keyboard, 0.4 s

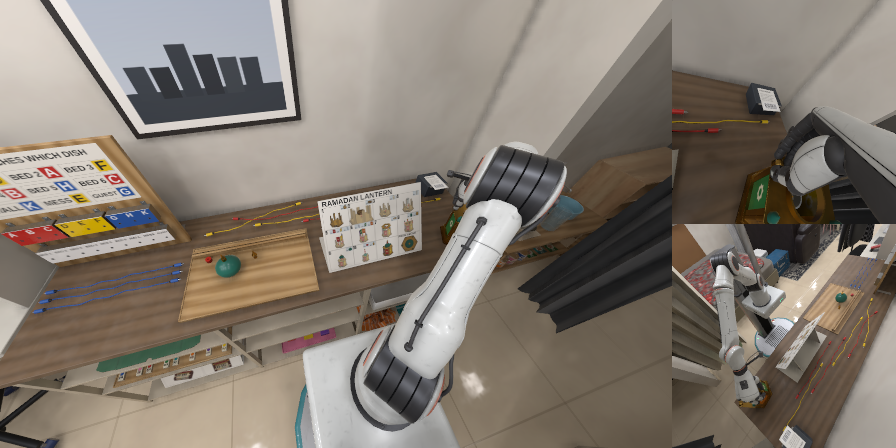R 515 647 697, 0 100 1, 43 -1 90, 8, tips 25 50 176, 31 83 179, 7 77 177, -14 59 88, -31 59 79. Base. Head -15 48. Camera 1597, 0 74 67, 100 0 0

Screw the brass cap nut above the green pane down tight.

> z4 thumb 2 -22 6 index 2 15 4 middle -6 7 4
